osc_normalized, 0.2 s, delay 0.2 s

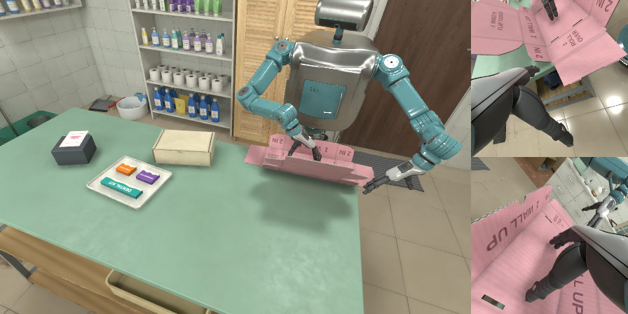R 514 -2 803, 10 1 -100, -8 100 0, 96, tips 16 -12 123, 21 106 124, 4 106 125. L 568 343 819, -9 23 -97, -36 90 25, 96, tips 15 13 123, 27 -144 97, 4 -153 101. Base. Camera 1382 25 1465, -73 -28 -63, -38 92 3

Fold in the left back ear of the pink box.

[-0.013, -0.002, -0.040, 0.000, 0.000, 0.000, -1.00, 0.000, 0.000, 0.000, 0.000, 0.000, 0.000, 0.000, 0.000, 0.000, 0.006, -0.068, -0.025, 0.000, 0.000, 0.000, -1.00, 0.000, 0.000, 0.000, 0.000, 0.000, 0.000, 0.000, 0.000, 0.000, 0.000, 0.000, 0.000]
